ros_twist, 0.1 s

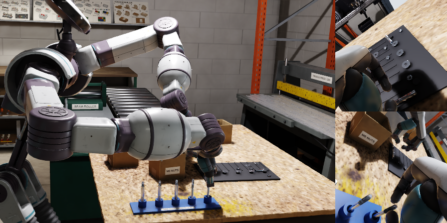R 647 -349 78, 22 8 -97, 5 99 10, 7, tips 24 39 133, 26 77 135, 9 55 85. L 641 -29 57, 0 -1 -100, -98 -19 0, 7, tips 24 -39 133, 26 -78 135, 9 -55 93. Base. Camera 481 -1726 615, 1 98 -21, 100 0 4

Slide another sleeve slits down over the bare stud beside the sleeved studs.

right_twist: {linear: {x: 0.000, y: 0.000, z: 0.005}, angular: {x: 0.00, y: 0.00, z: 0.00}}
right_gripper: {position: 0.007}
right_thumb: {thumb_x: 0.000, thumb_y: 0.000, thumb_z: 0.000}
right_index: {index_x: 0.000, index_y: 0.000, index_z: 0.000}
right_middle: {middle_x: 0.000, middle_y: 0.001, middle_z: 0.014}
left_twist: {linear: {x: 0.000, y: 0.000, z: 0.000}, angular: {x: 0.00, y: 0.00, z: 0.00}}
left_gripper: {position: 0.008}
left_thumb: {thumb_x: 0.000, thumb_y: 0.000, thumb_z: 0.000}
left_index: {index_x: 0.000, index_y: 0.000, index_z: 0.000}
left_middle: {middle_x: 0.000, middle_y: 0.000, middle_z: 0.000}
cmd_vel: {linear: {x: 0.000, y: 0.000}, angular: {z: 0.00}}
